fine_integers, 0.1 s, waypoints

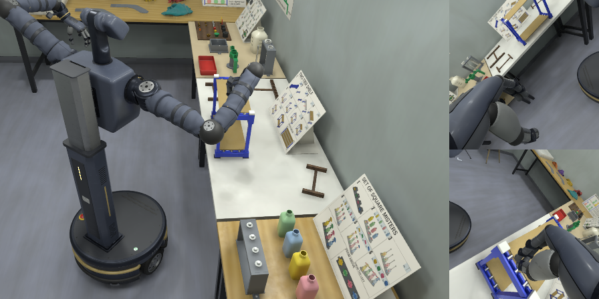R 331 -468 338, 0 0 -100, 42 91 0, 0, tips 15 41 124, 24 50 126, 7 50 125, -10 41 60, -22 40 55. L 328 472 338, 0 0 -100, -42 91 0, 60, tips 15 -9 125, 24 -84 126, 6 -84 126, -10 -40 66, -21 -39 60. Base. Camera -934 -1112 1222, 69 36 -63, 51 -85 8
33052,-46796,33840,-6775,-30627,18,0,1525,4147,12385,2354,5049,12565,663,4993,12512,-964,4132,5998,-2160,4039,5477,32759,47234,33845,-6780,30652,0,5979,1456,-919,12477,2399,-8363,12570,630,-8435,12555,-964,-4019,6593,-2148,-3922,5968,0,0,0

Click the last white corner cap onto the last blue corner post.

33127,-46880,33815,-6754,-30652,47,0,1522,4499,12267,2346,4904,12438,652,4872,12463,-969,4143,5982,-2099,4035,5420,32866,47182,33833,-6738,30608,13,5988,1459,-916,12477,2398,-8381,12570,627,-8454,12559,-945,-4022,6490,-2123,-3925,5898,-1057,-14,316
